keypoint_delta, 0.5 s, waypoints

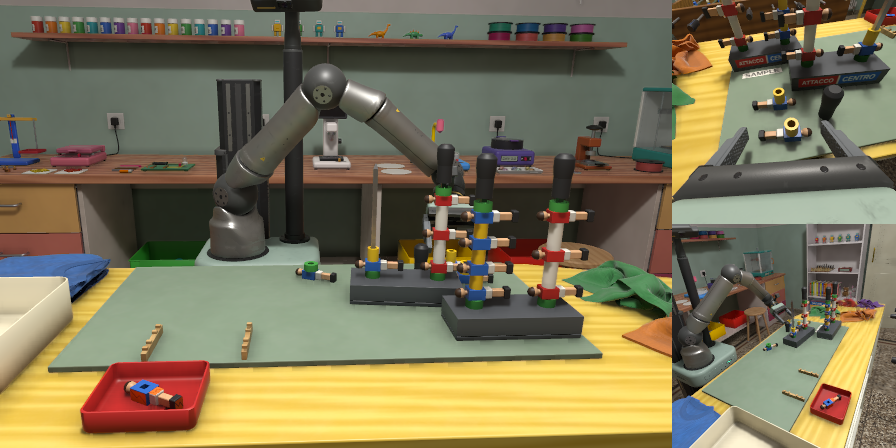R 262 338 1048, -5 57 -82, -100 0 6, 103. Base. Camera 393, 0 27 96, 100 -1 0

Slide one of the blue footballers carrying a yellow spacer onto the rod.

R499528485 B500500500
